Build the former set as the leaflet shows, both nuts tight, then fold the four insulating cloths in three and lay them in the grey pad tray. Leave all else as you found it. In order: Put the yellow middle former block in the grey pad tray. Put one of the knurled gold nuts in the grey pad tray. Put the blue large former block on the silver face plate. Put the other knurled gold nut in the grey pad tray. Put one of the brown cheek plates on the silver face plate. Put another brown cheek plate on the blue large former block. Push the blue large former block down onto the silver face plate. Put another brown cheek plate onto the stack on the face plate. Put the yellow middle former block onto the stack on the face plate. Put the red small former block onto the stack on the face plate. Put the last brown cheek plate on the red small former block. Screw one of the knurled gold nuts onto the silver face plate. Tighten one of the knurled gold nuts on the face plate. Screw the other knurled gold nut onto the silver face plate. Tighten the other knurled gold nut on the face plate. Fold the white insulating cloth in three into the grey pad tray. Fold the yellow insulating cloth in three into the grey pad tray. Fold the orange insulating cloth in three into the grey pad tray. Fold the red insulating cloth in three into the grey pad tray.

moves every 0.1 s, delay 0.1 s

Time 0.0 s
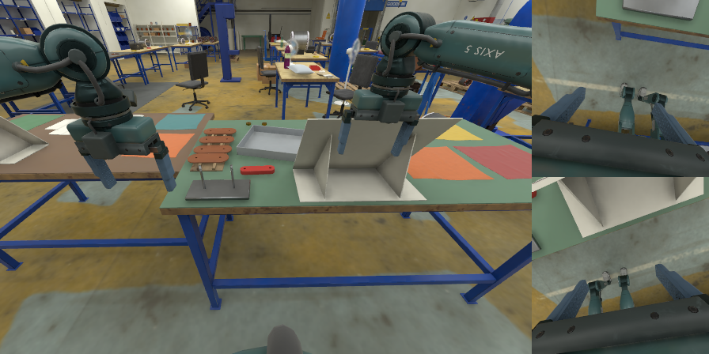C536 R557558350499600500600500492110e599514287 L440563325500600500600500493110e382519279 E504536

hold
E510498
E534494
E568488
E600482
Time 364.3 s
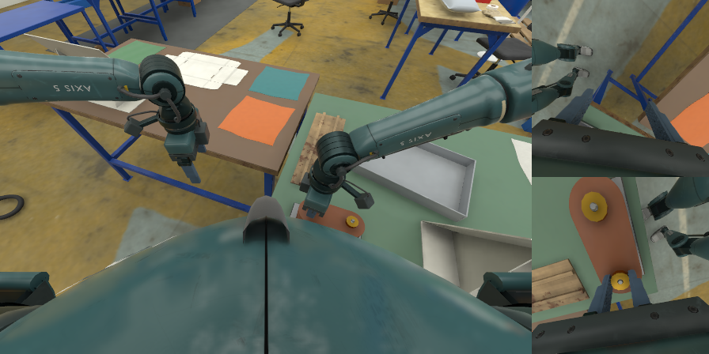C555 R530621307500600500450500414027e595527303 L458600327500600500497500600086e393527295 E500555

R499500500500543500500
R499500500500543500500
R500500500500543500500
R500500500500543500500
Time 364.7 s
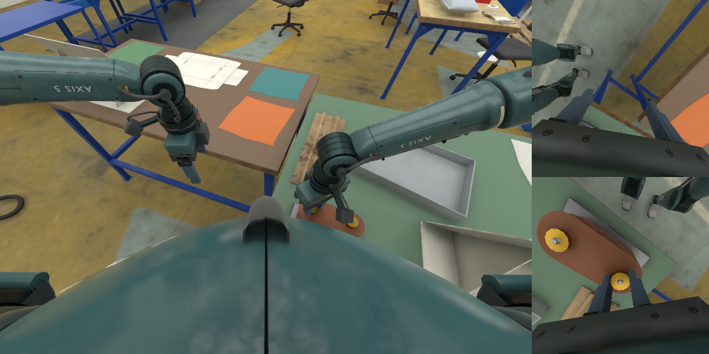C555 R530622307500600500408500462027e596530303 L458600327500600500497500600086e393527295 E500555

R500500500500543500500e504506498
R500500500500543500500
R500500500500543500500e502505499
R500500500500543500500
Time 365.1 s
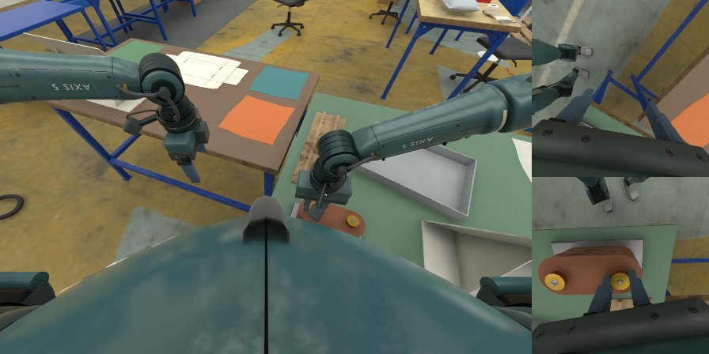C555 R530620307500600500402500518027e598532302 L458600327500600500497500600086e393527295 E500555

R500500500500543500500
R500500500500543500500e504506498
R500500500500542500500
R500500500500539500500e503503499
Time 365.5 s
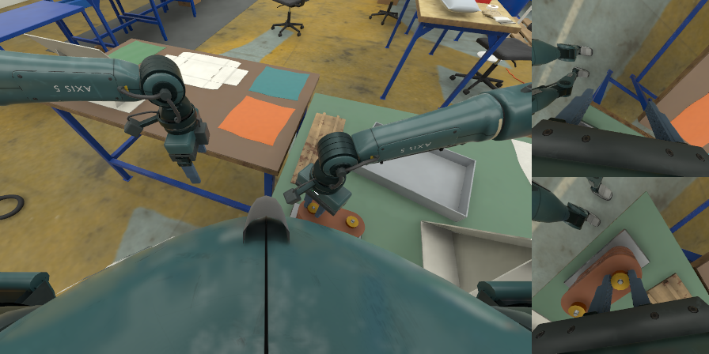C555 R530621307500600500439500580027e599535301 L458600327500600500497500600086e393527295 E500555

R500500500500525501500
hold
hold
hold
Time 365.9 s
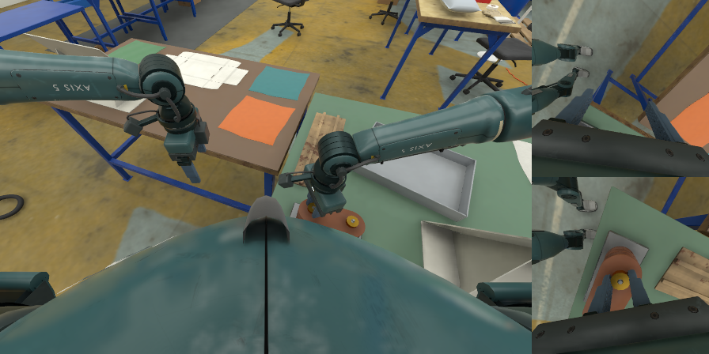C555 R530621307500600500474500596027e600536301 L458600327500600500497500600086e393527295 E500555

R500500500500500500515
hold
hold
hold
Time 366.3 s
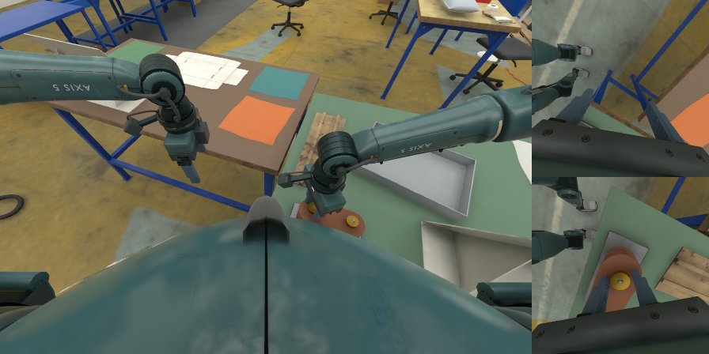C555 R530621307500600500474500596042e599536301 L458600327500600500497500600086e393527295 E500555

hold
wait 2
R500500499500496500500
R500500499500478500500
R500500500500459500500
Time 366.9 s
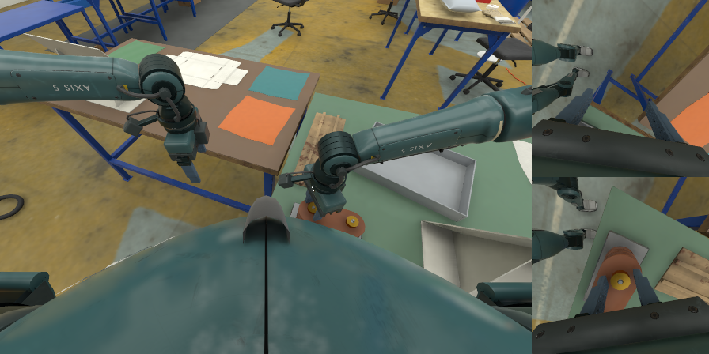C555 R530621307500600500471500596042e600536301 L458600327500600500497500600086e393527295 E500555

R499500500500450500500e497493502
R499500500500449500500
R500500500500448500500e497491502
R500500500500448500500
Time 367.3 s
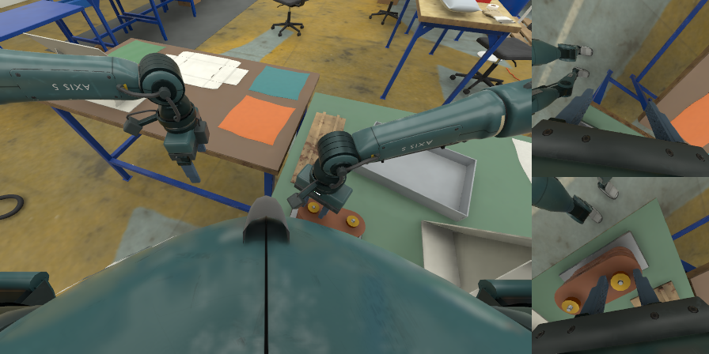C555 R530621307500600500417500556042e598533301 L458600327500600500497500600086e393527295 E500555

R500500500500449500500e497491502
R500500500500449500500
R500500501501448500500
R500500500501449500500e495491502
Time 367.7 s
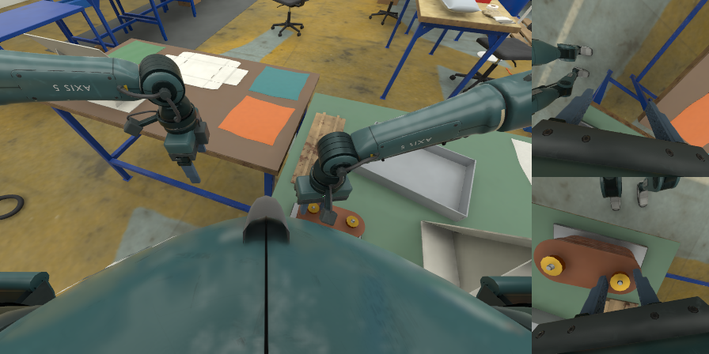C555 R530621307500600500402500480042e597530302 L458600327500600500497500600086e393527295 E500555

R500500500500449500500
R500500500500448500500
R500500500500448500500
R500500500500448500500e497493501
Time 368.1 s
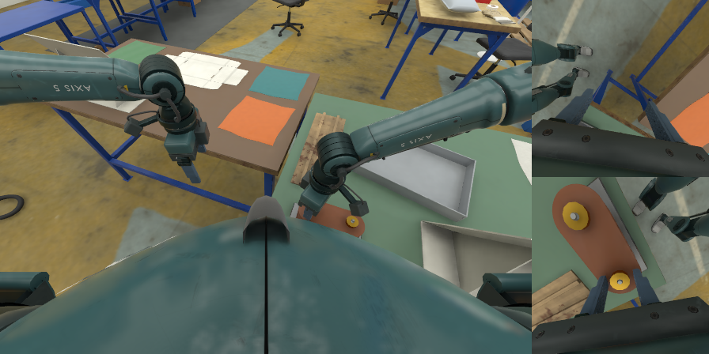C555 R530621307500600500444500417042e595528303 L458600327500600500497500600086e393527295 E500555

R500500500500448500500e500500500
R500499500500449500500
R501500500500448500500
R500500500500448500500
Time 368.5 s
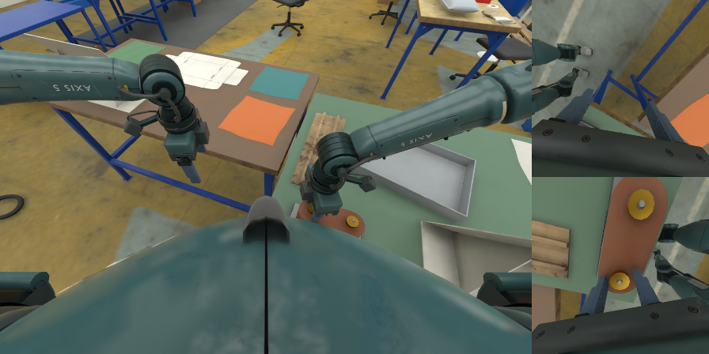C555 R530621307500600500520500402042e595527303 L458600327500600500497500600086e393527295 E500555

R499500500500449500500
R500500500500448500500e503506499
R501500500500448500500
R501500500501449500500
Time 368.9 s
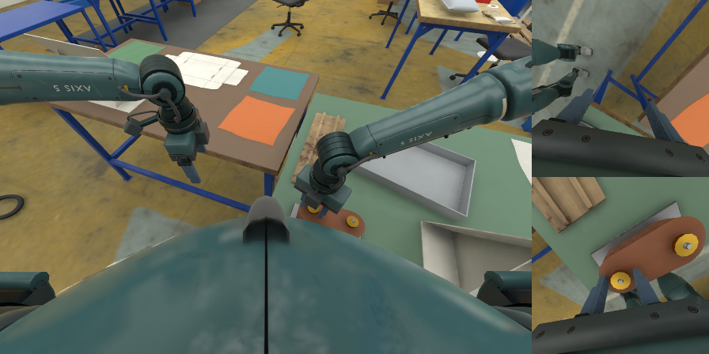C555 R530621307500600500583500445042e595527303 L458600327500600500497500600086e393527295 E500555

R500500500501449500500
R499500500500448500500e500501500
R500500500500449500500e502505499
R500500500500449500500
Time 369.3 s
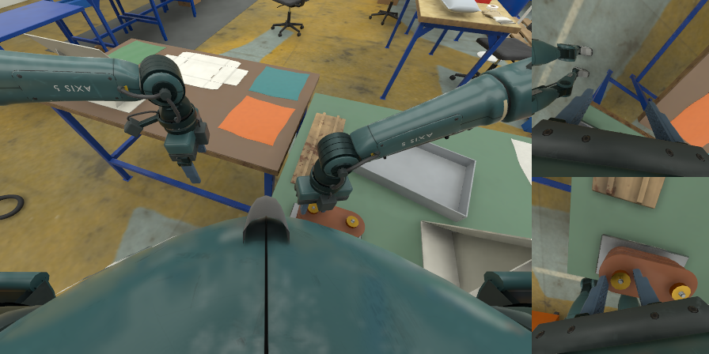C555 R530621307500600500598500520042e595526303 L458600327500600500497500600086e393527296 E500555

R500500500500448500500
R500500500500451500500
R500500500500470500500
R500500500500490500500
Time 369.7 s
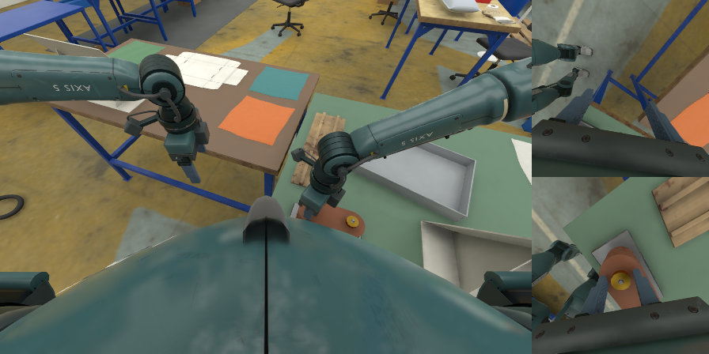C555 R530621307499600500557501582042e594526303 L458600327500600500497500600086e393527295 E500555

hold
hold
R500500500500500500460
R500500500500500500460
R500500500500500500460
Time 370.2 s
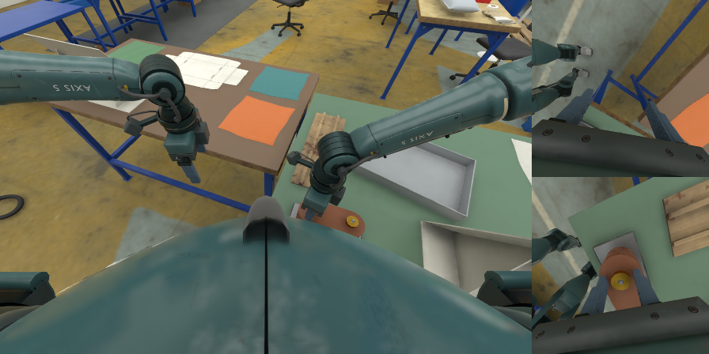C555 R530621307499600500549501587042e594526303 L458600327500600500497500600086e393527295 E500555

R500500500500500500467
hold
hold
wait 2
R500500499500519500500
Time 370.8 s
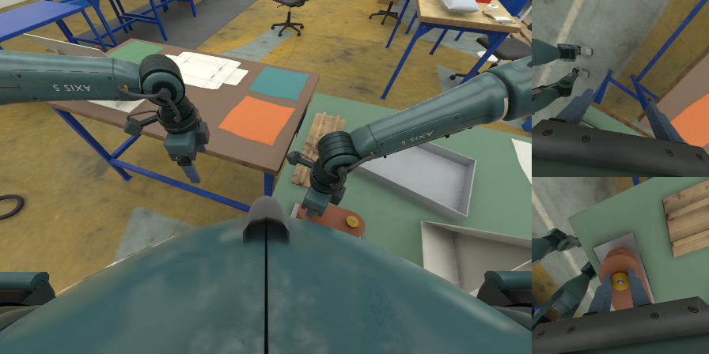C555 R530621307499600500549501587027e594525303 L458600327500600500497500600086e393527295 E500555

R500500499500538500500
R500500499500545500500e503504499
R500500499500546500500
R499500499500546500500
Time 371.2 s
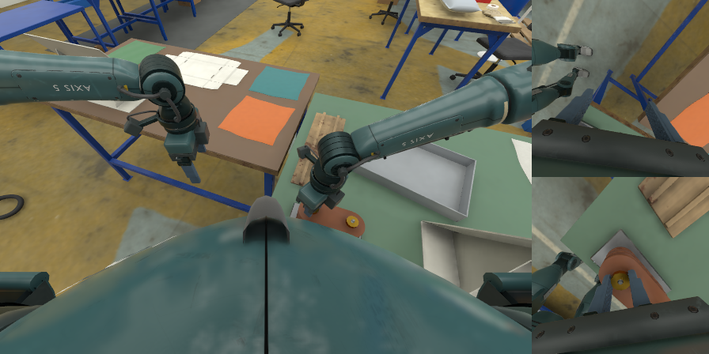C555 R530621307499600500582500557027e595527303 L458600327500600500497500600086e393527295 E500555

R499500499499546500500e501504500
R499500499499546500500
R499500499500546500500
R499500499500546500500
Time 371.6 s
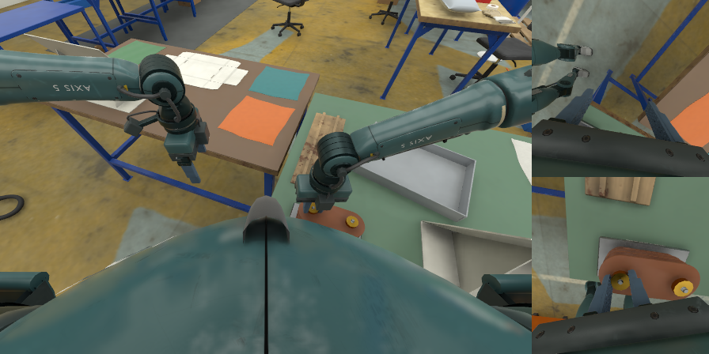C555 R530621307500600500600500492027e596529303 L458600327500600500497500600086e393527295 E500555

R499500499499545500500
R499500499499545501500e504505498
R499500499500546501500
R499500500500545500500
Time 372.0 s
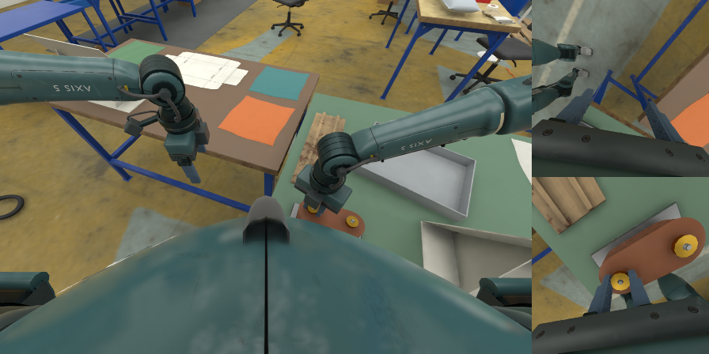C555 R530621307500600500571500430027e598532302 L458600327500600500497500600086e393527295 E500555

R499500500499545501500
R499500500500546501500e504506498
R499500500500545500500
R499500500500545500500
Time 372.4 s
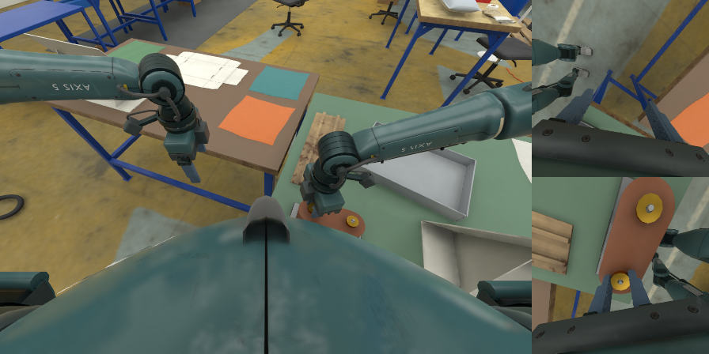C555 R530621307500600500510500401027e599535301 L458600327500600500497500600086e393527295 E500555

R499500500500545501500
R499500500500545501500e503505498
R499500500500545500500
R499500500500545500500
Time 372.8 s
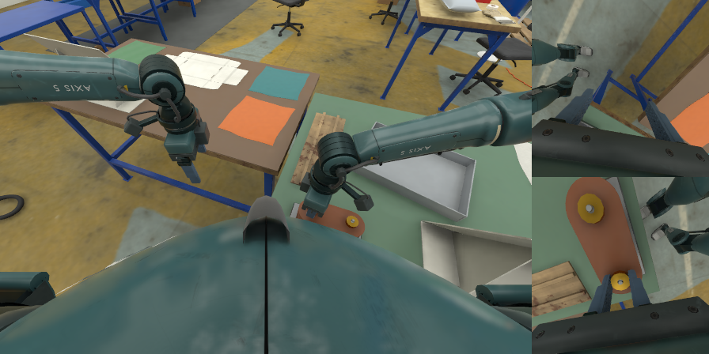C555 R530621307500600500446500416027e600538300 L458600327500600500497500600086e393527295 E500555

R499500501500545501500
R500499501500546501500e503506497
R500499501500546500500
R500499501500545500500
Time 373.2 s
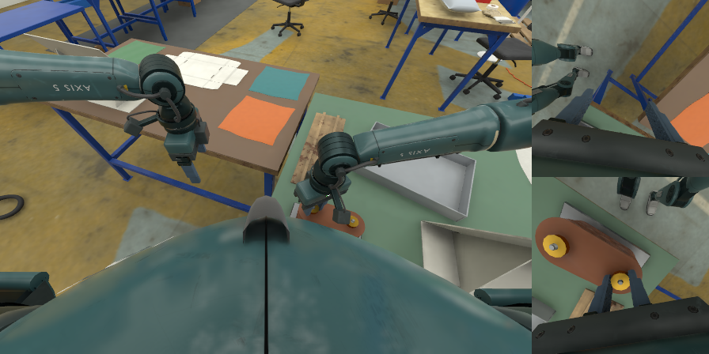C555 R530621307500600500405500470027e601541299 L458600327500600500497500600086e393527295 E500555

R500499501500545501500e503506497
R500499501500546500500
R500499500500545500500
R500499500500545501500e503505497
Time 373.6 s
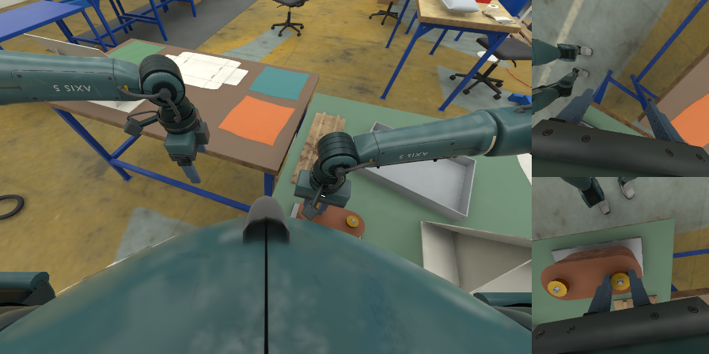C555 R530621307500600500407500537027e602544298 L458600327500600500497500600086e393527295 E500555

R500499500500545500500
R500499500500545500500
R500499500500542500500
R501499500500526500500
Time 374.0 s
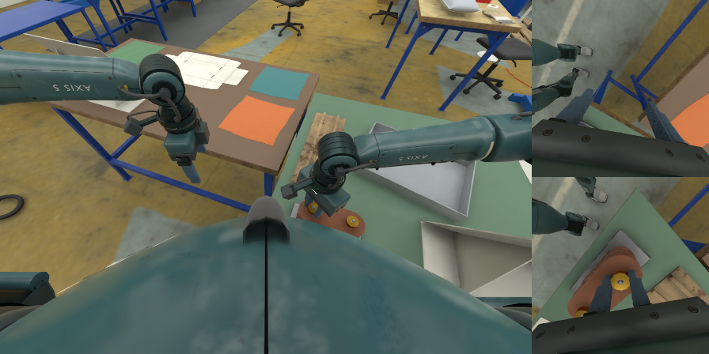C555 R530621307500600500452500588027e603548297 L458600327500600500497500600086e393527295 E500555

hold
hold
R500499500500500500500
hold
R501499500500500500515
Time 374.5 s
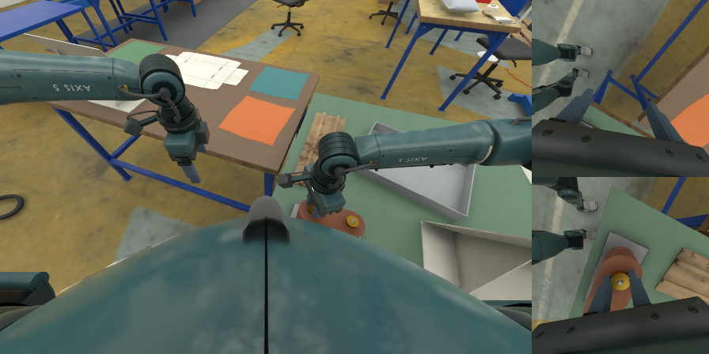C555 R530621307500600500474500596027e603549297 L458600327500600500497500600086e393527295 E500555

hold
hold
hold
hold
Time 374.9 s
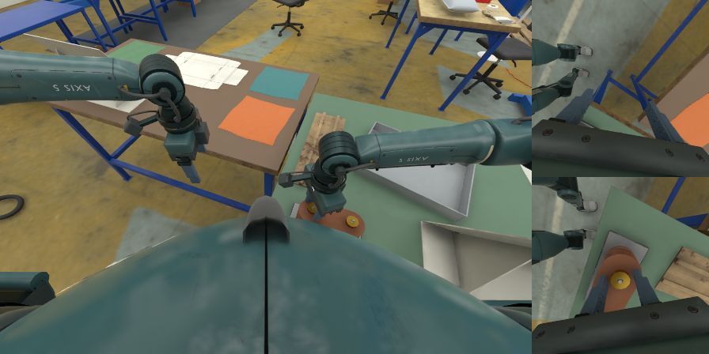C555 R530621307500600500474500596042e603549297 L458600327500600500497500600086e393527295 E500555

hold
Re498491503
R499500500e495481507
R499500500e493474509
Re493474508
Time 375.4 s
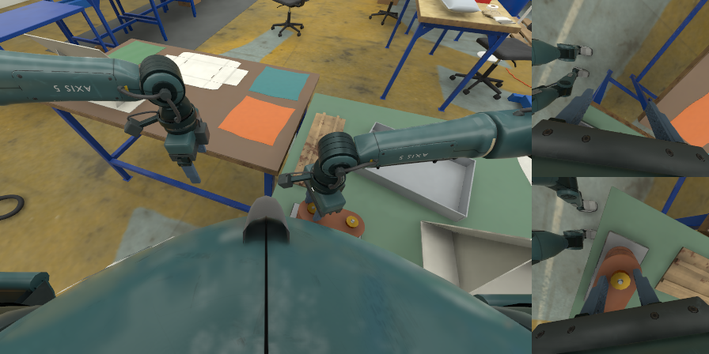C555 R530621307500600500474500596042e602545298 L458600327500600500497500600086e393527296 E500555

Re491473508
Re487472508
Re492479505
hold
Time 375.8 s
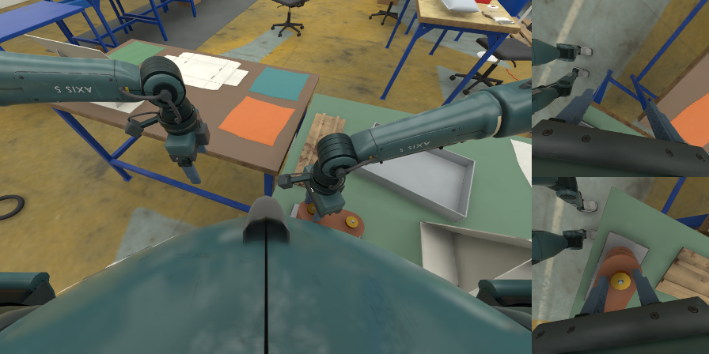C555 R530622307500600500474500596042e598534302 L458601327500600500497500600086e393528296 E500555

hold
hold
hold
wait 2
R500501500500496500500
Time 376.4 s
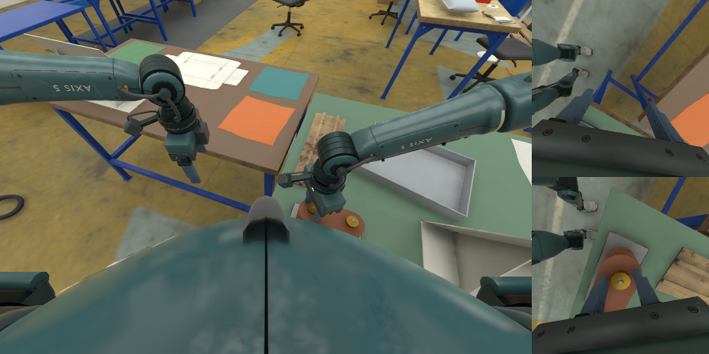C555 R530621307500600500474500596042e597531302 L458600327500600500497500600086e393527295 E500555

R500501500500478500500
R499500500501459500500e496492502
R499500500501450500500
R500500500500449500500
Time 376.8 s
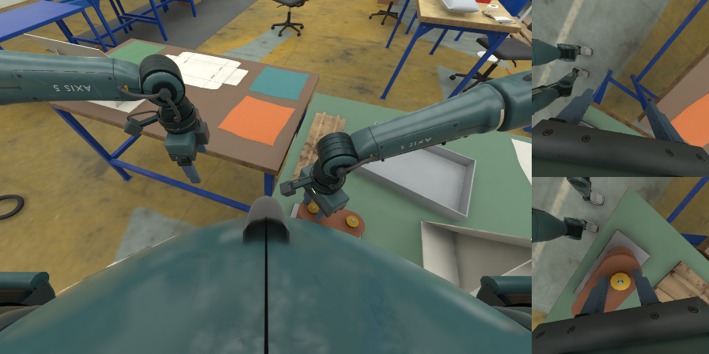C555 R530622307500600500444500583042e596530303 L458600327500600500497500600086e393527295 E500555

R500500500500449500500e497493501
R500499500500448500500
R500500499500449499500
R500500500500449500500e503503499
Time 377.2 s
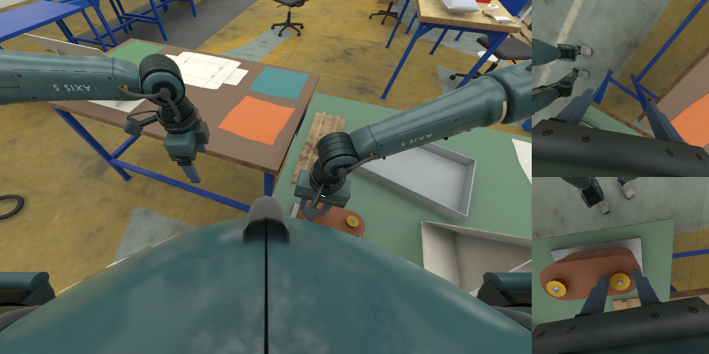C555 R530621307500600500402500519042e594527303 L458600327500600500497500600086e393527295 E500555

R500500500500448500500
R500500500500448500500
R500500500500449500500
R500500501500449500500
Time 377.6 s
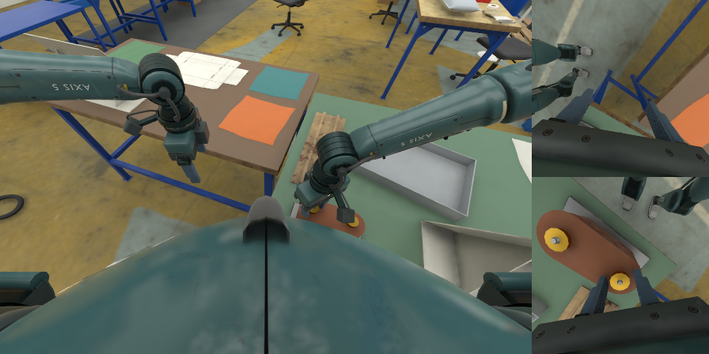C555 R530621307500600500417500444042e594527303 L458600327500600500497500600086e393527295 E500555

R500500500500449500500e501503500
R500500500500449500500
R500500500500448500500
R500500500500448500500
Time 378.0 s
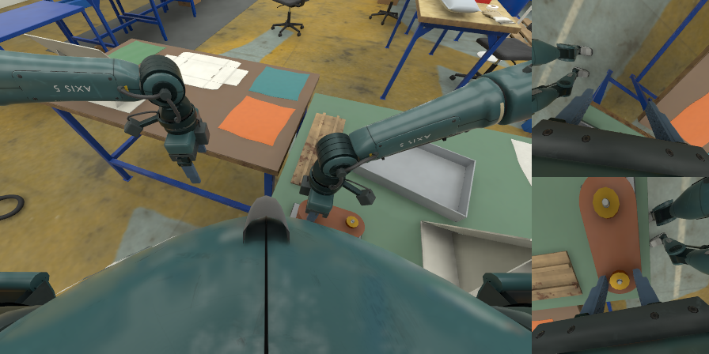C555 R530622307500600500480500402042e594527303 L458600327500600500497500600086e393527296 E500555

R500500500500448500500e502504499
R500500500500449500500
R500500500500449500500
R500500500500448500500
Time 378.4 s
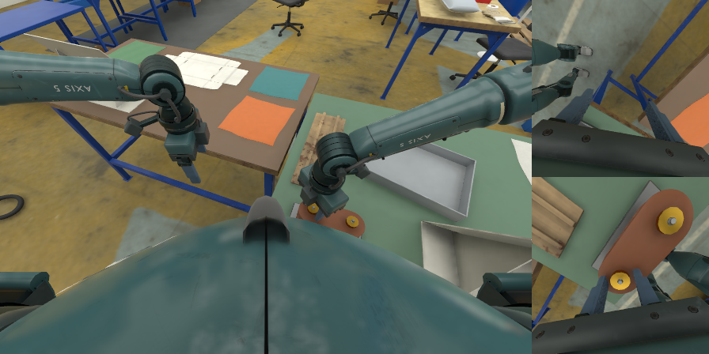C555 R530622307500600500556500417042e594527303 L458600327500600500497500600086e393527295 E500555

R500500500500448500500e500500500
R500500500500449500500e503504499
R500500500500449500500
R500500500500448500500
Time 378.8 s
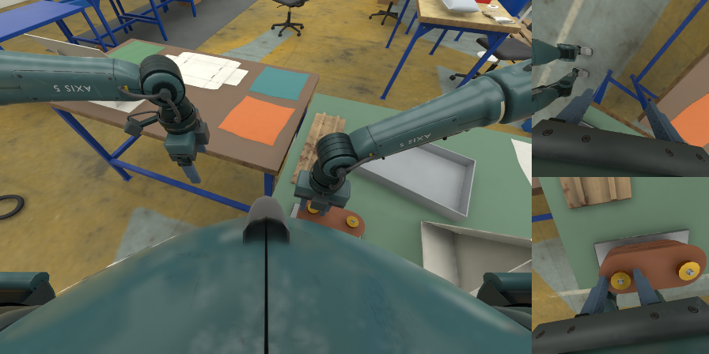C555 R530622307500600500598500480042e594527303 L458600327500600500497500600086e393527295 E500555

R500500500500448500500
R500500500500449500500e503504499
R500500500500448500500
R500500500500453500500
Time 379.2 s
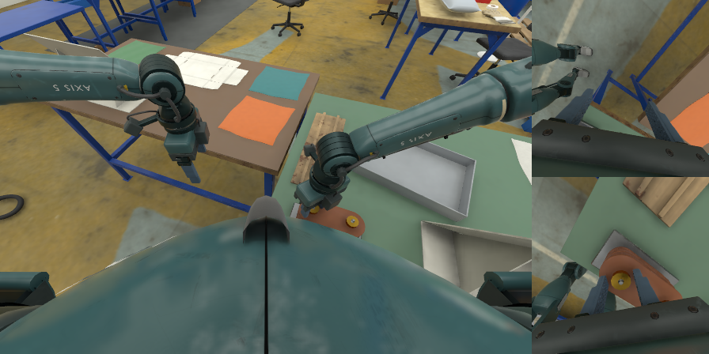C555 R530621307500600500583500556042e595527303 L458600327500600500497500600086e393527295 E500555

R500500500501471500500
R500500500500490500500
R500500500500498500500
hold
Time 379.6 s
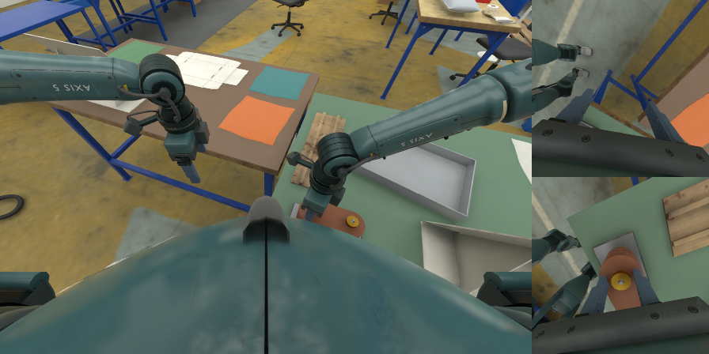C555 R530621307500600500549500587042e594526303 L458600327500600500497500600086e393527295 E500555

hold
R500500500500500500460
R500500500500500500460
R500500500500500500461
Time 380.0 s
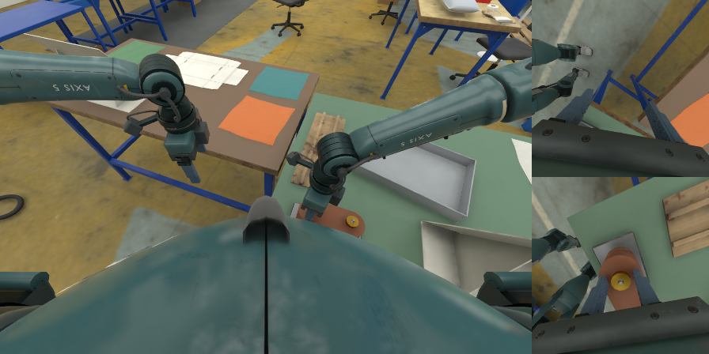C555 R530621307500600500549500587039e594526303 L458600327500600500497500600086e393527295 E500555

hold
hold
hold
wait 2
R500500499500519500500
